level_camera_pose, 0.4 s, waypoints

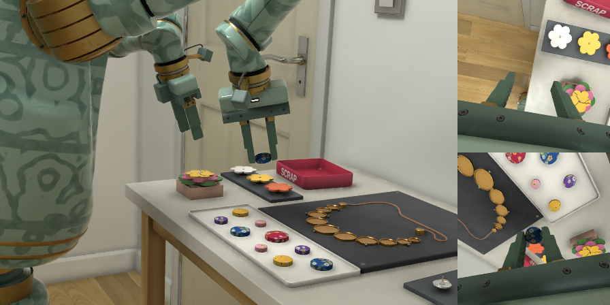R 68 269 1162, 20 96 19, -98 20 2, 27. L -69 283 1417, 28 95 17, 44 4 -90, 60. Base. Camera 386, 1 23 97, 100 -4 0
R517567541520596519402520502027 L483571604528595517544504410060 B500500500

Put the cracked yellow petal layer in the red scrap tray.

R522566535524595522403524503021 L488575581527595517552501414060
